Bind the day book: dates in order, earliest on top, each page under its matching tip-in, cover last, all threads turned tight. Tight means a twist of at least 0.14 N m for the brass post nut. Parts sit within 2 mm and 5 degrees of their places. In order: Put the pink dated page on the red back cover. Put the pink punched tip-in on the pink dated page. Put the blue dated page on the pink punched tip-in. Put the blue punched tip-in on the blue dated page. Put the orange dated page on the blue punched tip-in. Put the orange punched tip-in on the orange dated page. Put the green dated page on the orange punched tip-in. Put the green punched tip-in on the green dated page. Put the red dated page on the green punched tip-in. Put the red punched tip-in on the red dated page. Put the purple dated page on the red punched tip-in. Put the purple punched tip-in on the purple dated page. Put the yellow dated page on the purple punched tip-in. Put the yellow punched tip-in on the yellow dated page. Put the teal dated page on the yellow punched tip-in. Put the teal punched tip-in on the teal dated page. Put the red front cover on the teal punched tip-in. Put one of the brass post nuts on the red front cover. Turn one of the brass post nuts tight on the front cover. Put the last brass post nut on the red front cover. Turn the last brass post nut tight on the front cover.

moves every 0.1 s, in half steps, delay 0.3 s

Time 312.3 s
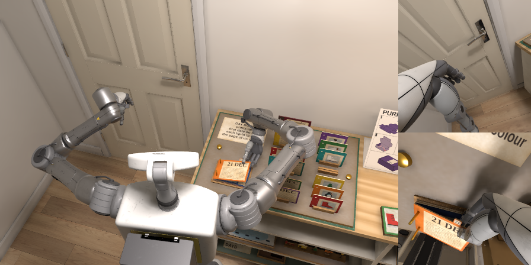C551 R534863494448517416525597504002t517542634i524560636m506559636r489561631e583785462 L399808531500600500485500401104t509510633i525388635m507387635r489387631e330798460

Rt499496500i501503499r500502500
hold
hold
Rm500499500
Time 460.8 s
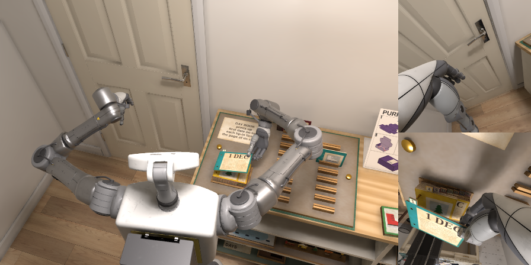C551 R538845491446507416522597494000t517543634i525557635m507557635r489555629e588780458 L400808531500600500485500401104t509510633i525388635m507387635r489387631e330798460

R499520498
R501516497
R501514497
R501510497
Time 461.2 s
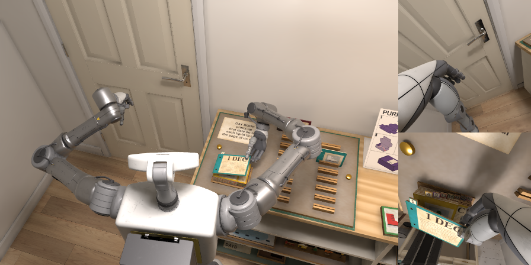C551 R537851491447510416524597497000t517543634i525557635m507557635r489555629e587781459 L399808531500600500485500401104t509510633i525388635m507387635r489387631e330798460

R501510497
R500510496502500499500
R500508496506500498500
R500504496508500499500
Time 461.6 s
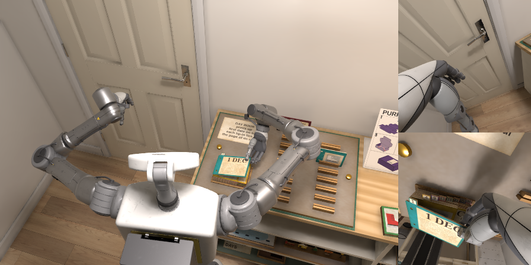C551 R537854491447511416524597498000t517543634i525557635m507557635r489555629e587783459 L400808531500600500485500401104t509510633i525388635m507387635r489387631e330798460

R500502496506500499500
hold
R501498497
hold
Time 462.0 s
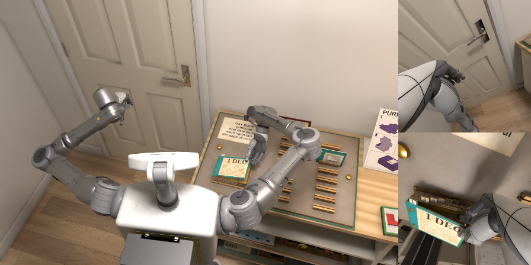C551 R537856491447514416524597501000t517543634i525557635m507557635r489555629e587783458 L399808531500600500485500401104t509510633i525388635m507387635r489387631e330798460

Rt500499499i500504501m500502500r500499499
Rt499493499i499505500m500503500
Rt499495499m500504500r500499499
Rt499493499i499505500m500502500
Rt499496500i501502500m500499500
Rt500499501
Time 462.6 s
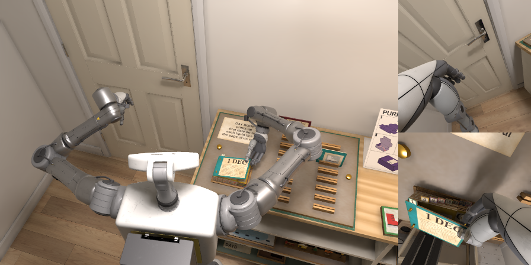C551 R537856491447515416525597501002t517541633i525560636m507559636r489555628e588783458 L399808531500600500485500401104t509510633i525388635m507387635r489387631e330798460

Ri501499500m500497500
hold
hold
hold
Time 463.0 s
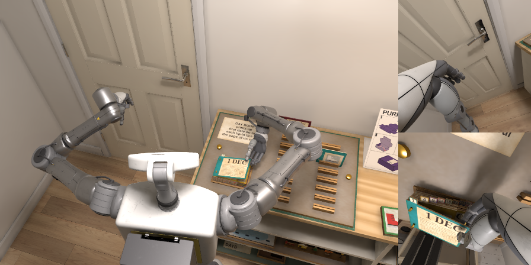C551 R537856491447515416524597501010t516535633i525563635m507560636r489554628e588783458 L400808531500600500485500401104t509510633i525388635m507387635r489387631e330798460

hold
R510498509t500500501i500503500m500507500r500511503
R521494519t500498501i500505500m500509500r500513503
R536482532i500504500r500511503
